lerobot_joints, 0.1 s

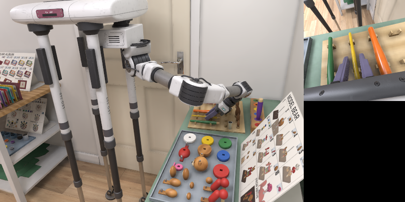R joints 39 84 -105 101 -59 98 -120, 566 98 28, -70 -2 -71, -4 100 1, 25. Torso joints 643. Base. Camera 685 -1002 615, -33 85 -41, 94 33 -6
{"j1.pos": 38.5, "j2.pos": 84.4, "j3.pos": -105.4, "j4.pos": 101.0, "j5.pos": -59.4, "j6.pos": 98.3, "j7.pos": -120.3, "grip.pos": 23, "t1.pos": 642.6, "forward.pos": 0.0, "left.pos": 0.0, "turn_left.pos": 0.0}

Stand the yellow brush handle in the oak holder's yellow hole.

{"j1.pos": 38.5, "j2.pos": 84.4, "j3.pos": -105.4, "j4.pos": 101.0, "j5.pos": -59.5, "j6.pos": 98.3, "j7.pos": -120.3, "grip.pos": 0, "t1.pos": 642.5, "forward.pos": 0.1, "left.pos": 0.0, "turn_left.pos": 0.0}
